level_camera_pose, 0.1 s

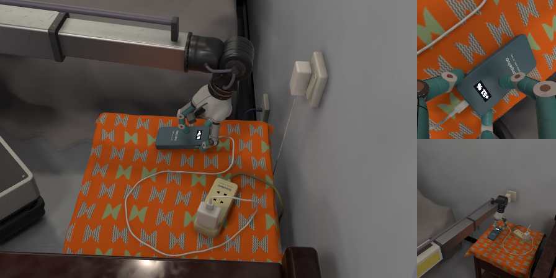R 21 777 727, -29 96 2, -38 -13 92, 60, tips 0 -43 147, 23 13 143, -39 23 147. Camera 1382, 5 74 67, 100 -6 0
R505694432471596502462487592060t500500500i500500500m500500500

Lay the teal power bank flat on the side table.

R505696432471596502462487592045t500513497m513484496
